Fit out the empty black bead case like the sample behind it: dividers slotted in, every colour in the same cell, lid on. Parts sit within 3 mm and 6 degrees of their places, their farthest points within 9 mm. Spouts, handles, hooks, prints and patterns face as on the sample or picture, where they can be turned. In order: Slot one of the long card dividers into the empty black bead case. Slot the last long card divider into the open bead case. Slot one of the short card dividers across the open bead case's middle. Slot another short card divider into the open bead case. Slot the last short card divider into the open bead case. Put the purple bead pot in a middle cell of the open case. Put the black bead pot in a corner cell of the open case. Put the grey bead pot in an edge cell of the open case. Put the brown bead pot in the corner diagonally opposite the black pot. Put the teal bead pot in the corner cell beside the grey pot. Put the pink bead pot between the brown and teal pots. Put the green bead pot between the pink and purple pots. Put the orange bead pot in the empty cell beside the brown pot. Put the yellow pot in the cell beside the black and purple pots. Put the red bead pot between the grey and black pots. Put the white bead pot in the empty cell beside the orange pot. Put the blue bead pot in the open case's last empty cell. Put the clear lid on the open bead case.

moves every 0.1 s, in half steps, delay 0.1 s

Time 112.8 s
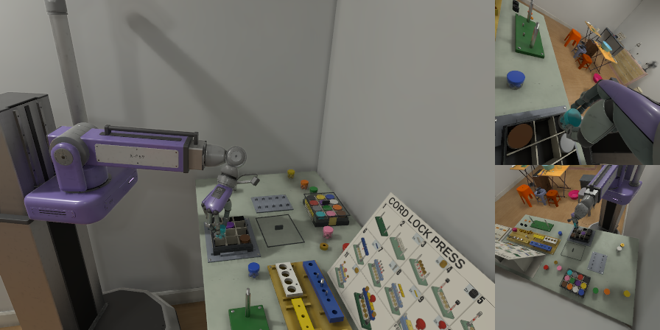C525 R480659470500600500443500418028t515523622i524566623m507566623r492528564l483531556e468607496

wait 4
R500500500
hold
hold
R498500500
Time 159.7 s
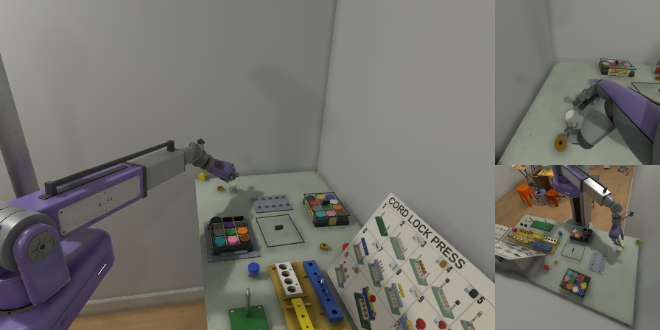C525 R481662566507582557599499489044t515518622i524577623m506577623r492531578l482532570e437620516

R414506567518522498500
R421506562514520498500
R430506555512516497500
R443508542510514497500
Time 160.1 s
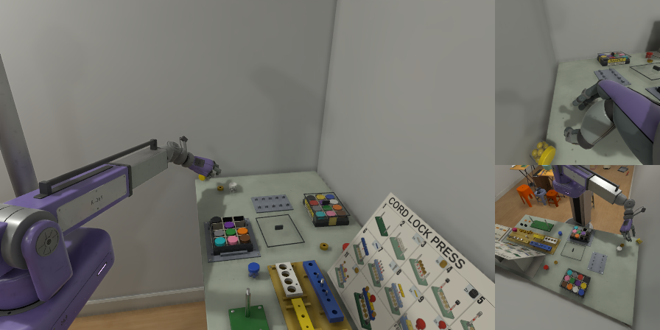C525 R461664582519574565596499472044t515518622i524577623m506577623r492531578l482532570e418625530

R456510534508510497500
R467514527506508499500
R474516519506506499500
R487510511
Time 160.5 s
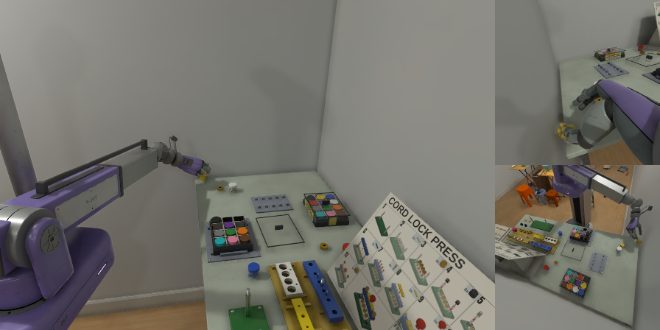C525 R451666591526569567593499464044t515518622i524577623m506577623r492531578l482532570e407629539

hold
hold
hold
hold
hold
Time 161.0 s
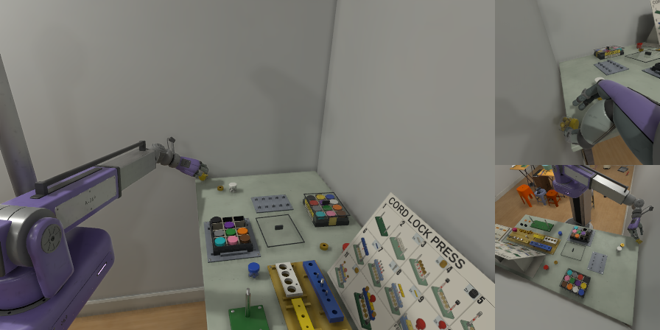C525 R449668592527568568593500463044t515518622i524577623m506577623r492531578l482532570e405631541

R502498498
hold
R502500498
hold
R502498498
R502498498
R502510502
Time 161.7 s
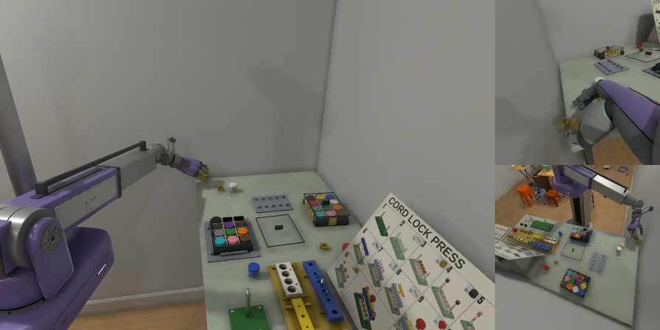C525 R450668592527568568593500463044t515518622i524577623m506577623r492531578l482532570e406631541

R503522506
R505528509
R507528511
R505526509
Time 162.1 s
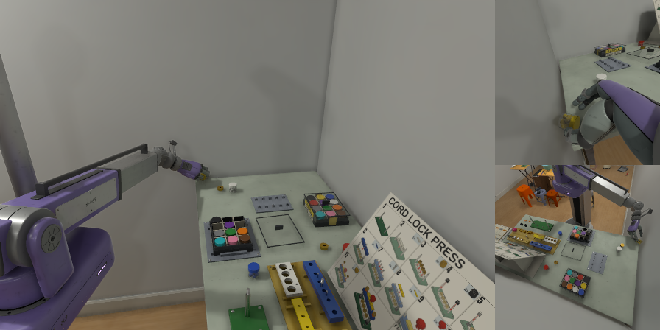C525 R450673594528568568593499463044t515518622i524577623m506577623r492531578l482532570e406635542

R503522506
R504516504
R504512504
R502506502
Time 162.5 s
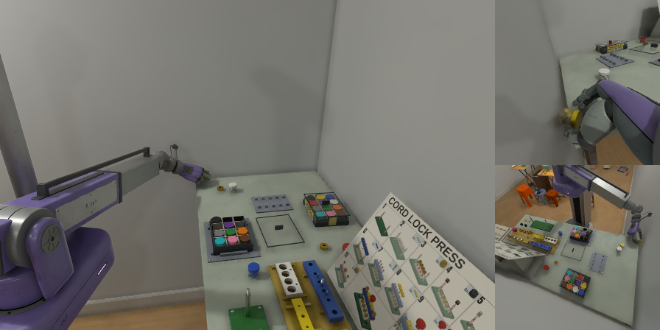C525 R451677596527568568593500463044t515518622i524577623m506577623r492531578l482532570e407639545

hold
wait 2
Rt500505500i500494500m500497500
Rt500506500i500493500m500495500
Ri500493500
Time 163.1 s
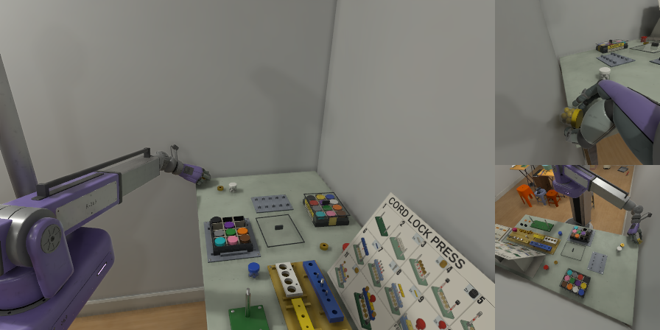C525 R451678596527568568593500463040t515520622i524574623m506575623r492531578l482532570e407640545

Rt500505500i500493500m500495500
Rt501500500i500496500m500495500
Ri500498499m500495500
Rm500495500
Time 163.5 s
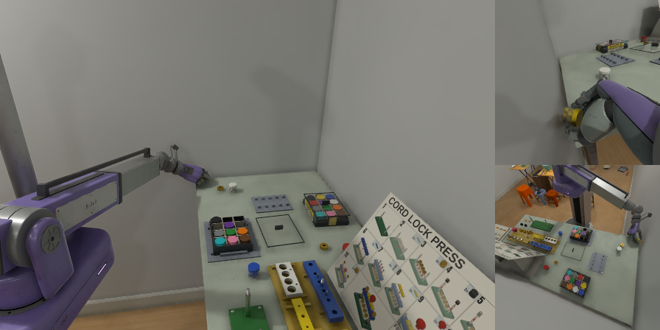C525 R451678596527568568593500463032t515522623i524569624m506570623r492531578l482532570e407640545

Rt500503499i500496499m500500499
Rt500511498i499492500m500498499r500499498l501500499
Rt501519495i499489499m500494498r500499496l502499497
Rt502523493i498487498m499490497l502499496
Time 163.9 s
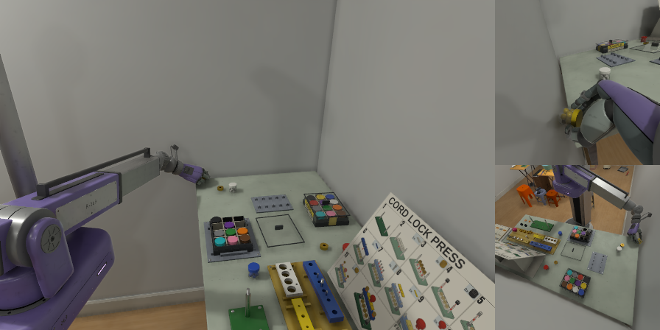C525 R451678596527568568593500463031t515522622i524567623m506568623r492531578l482532570e407640545

Rt502521494i498487497r500499496l502499496
Rt502521494i498486497m499489497r500499496l502499496
Rr500499496l501499496
Rt503522493r500499496l501499496
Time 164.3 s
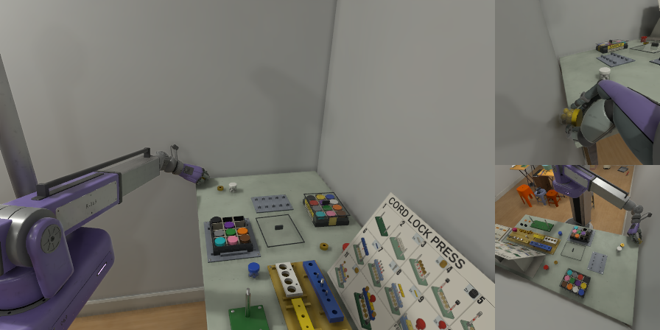C525 R451678596528568568593500463029t514523622i524566623m506567623r492530573l484530565e407640545

Rr500499496l501500497
Rr500499496l501500497
R502496498r500499496
R503492494
R507488487m500490496r500499496l500501499
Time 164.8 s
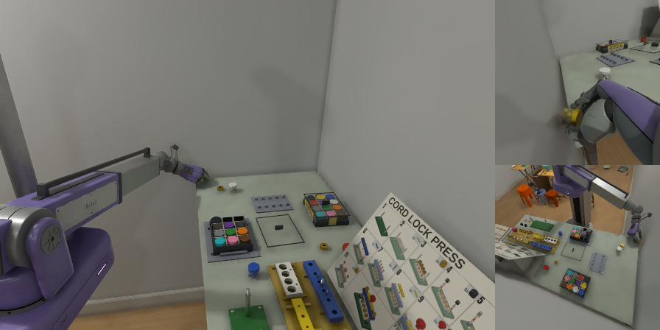C525 R451678596527568568593499463029t515523622i525566623m506567623r492528569l484530559e407640545

R512482477
R520480468
R524478460r500500497l500501499
R522478462498498502500
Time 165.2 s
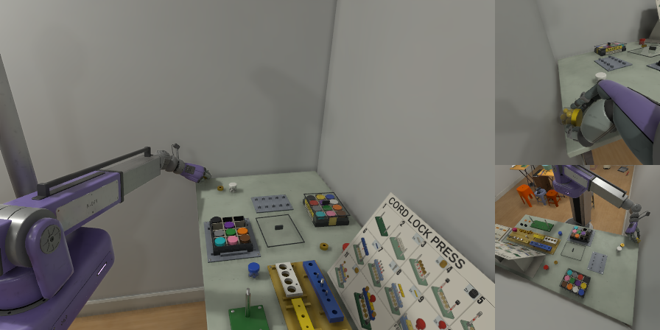C525 R454674591527568568593499463029t515523622i525566623m506567623r492528566l483530558e409638541

R515478473492496503500
R512480479485492506500
R514480477479488508500
R519480472475486509500
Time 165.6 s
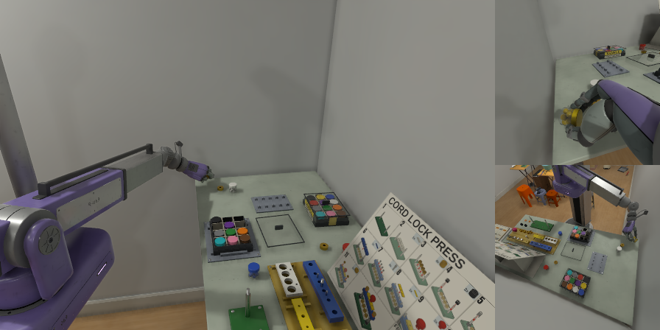C525 R457671585522574564594500467029t515523622i525566623m506567623r492528565l483531557e413632536

R519482470471484509500
R519482470469484509500
R519482470469484507500
R519484470469484507500
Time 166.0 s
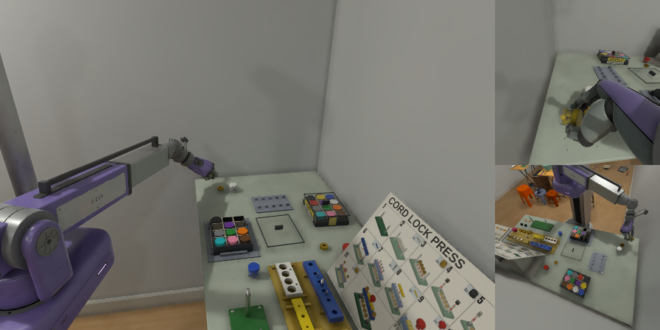C525 R461668579511587549598500478029t515523622i525566623m506567623r492528565l483531557e421623533

R519486470471484505500
R519488470469484505500
R517488470467484505500
R519490470468484503500t504521494i497486497r499501498
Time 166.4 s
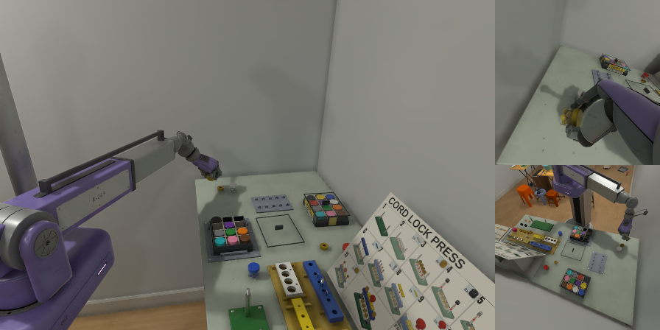C525 R464666572503596530599500490029t515523622i525566623m506567623r492528565l483531557e427617532

R517492470470484501500
R517492470470484501500
R517494470470484501500
R517496472468484499500
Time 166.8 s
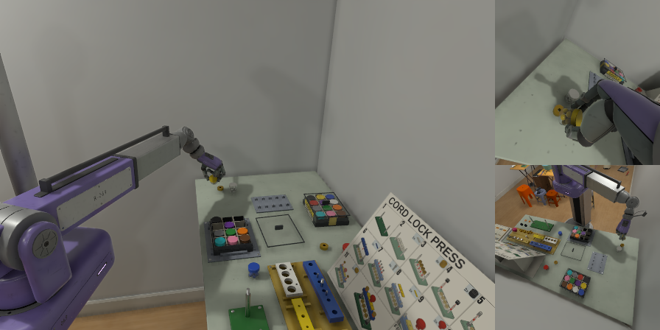C525 R468664565499600508600500501029t516523622i524566623m506567623r492528564l483531556e432613533

R517498472468484499500
R517500472468484497500
R515502469468484497500
R515504469468484497500
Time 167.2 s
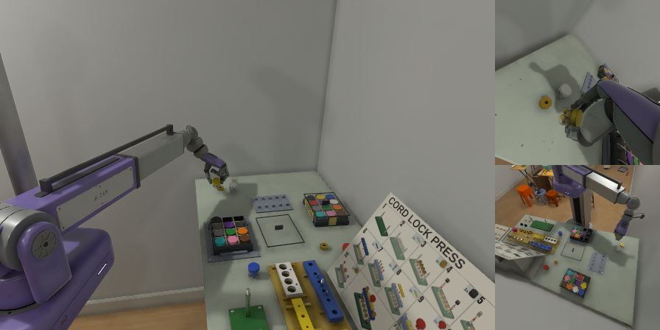C525 R471665559501599485599501513029t516523622i524566623m506567623r492528564l483531556e435612535

R515506469470484495500t502522494m500492497
R515508471471484493500
R513508469469484493500
R513510469469484493500
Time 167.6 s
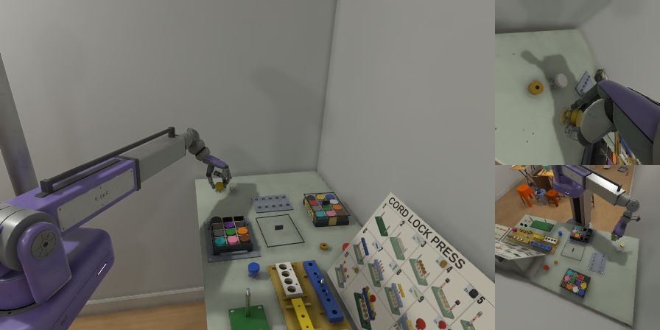C525 R475666552508593464597501524029t515523622i524566623m506567623r492528564l483531556e436614535

R515512469471482491500
R515512471471484489500
R513512471473484489500
R511516475477488491500
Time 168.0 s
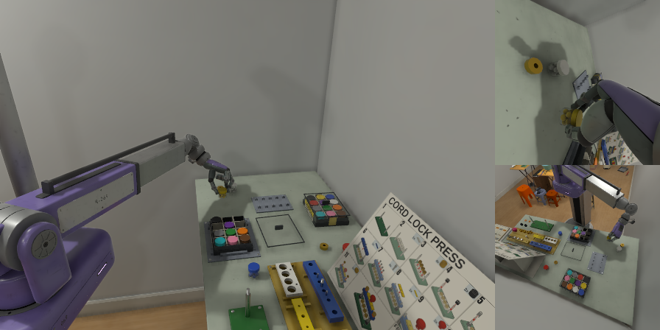C525 R478668546518584448594501534029t515523622i524566623m506567623r492528564l483531556e436620535

R508522481483490492500
R503518488490494495500
R501510494
hold
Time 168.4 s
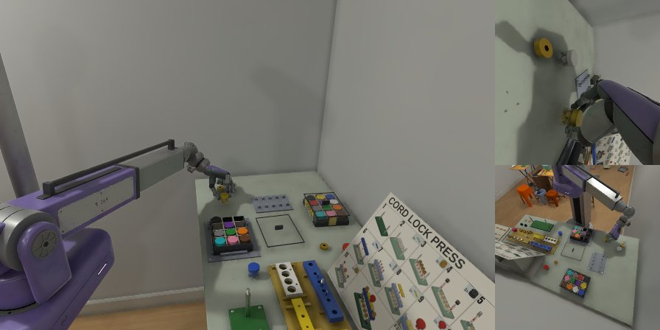C525 R480672542526575440591501541029t515523622i524566623m506567623r492528564l483531556e435627534

hold
hold
R502504496504500504500
R502510496505500507500
R502510496
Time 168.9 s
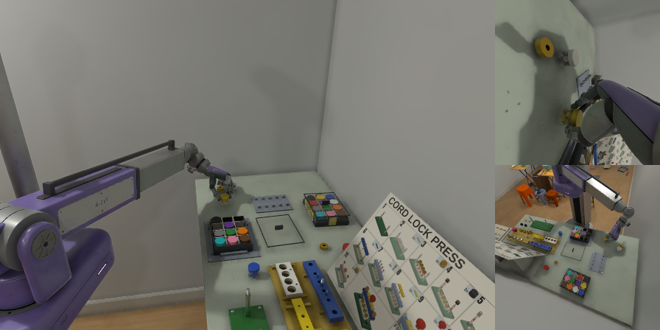C525 R480673542525576441591502541029t515523622i524566623m506567623r492528564l483531556e435627534

R500508498
R500508498
R500508498
R500504498
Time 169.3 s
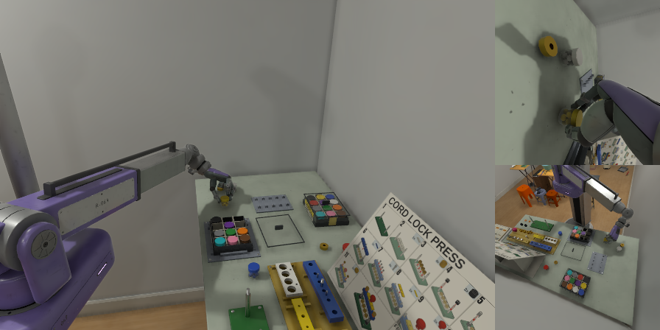C525 R480676542524577441591503541029t515523622i524566623m506567623r492528564l483531556e436628533

hold
hold
Rt502516496i498490498m500494498
R500496498t500506499i499497499m500498499r500500499
Rt500499500i500501500m500501500r500500501l501500500
